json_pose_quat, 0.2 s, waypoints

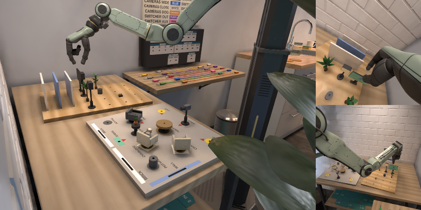R 733 271 171, 4 5 -100, 73 69 6, 9, tips 19 36 149, 21 76 150, 8 52 90, -13 48 80. Base. Camera 60 1111 397, 27 -88 -40, -95 -32 5
{"arm": {"position": [0.733, 0.271, 0.171], "rotation": [0.006, 0.396, 0.918, 0.032], "gripper": 0.009, "thumb": [0.019, 0.036, 0.149], "index": [0.021, 0.076, 0.150], "middle": [0.008, 0.052, 0.090], "ring": [-0.013, 0.048, 0.080]}, "base": [0.000, 0.000, 0.000]}

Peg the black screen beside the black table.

{"arm": {"position": [0.738, 0.268, 0.153], "rotation": [0.012, 0.397, 0.917, 0.033], "gripper": 0.008, "thumb": [0.019, 0.036, 0.148], "index": [0.021, 0.075, 0.150], "ring": [-0.013, 0.049, 0.079]}, "base": [-0.001, 0.000, 0.000]}
